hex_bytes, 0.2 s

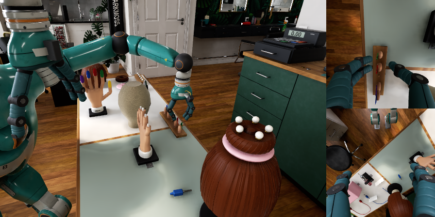R -213 192 349, 0 100 0, 32 0 95, 126, tips 0 -75 146, 12 74 147, -12 74 147. L 81 442 752, 0 100 -1, -94 0 -34, 36, tips 0 27 145, 12 -26 147, -12 -27 147. Camera 533, 1 47 88, 100 -2 0

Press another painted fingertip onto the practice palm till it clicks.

8008008008008008000008008008008008008008008008008007FF808800800800BA78008008008008178008008207FD
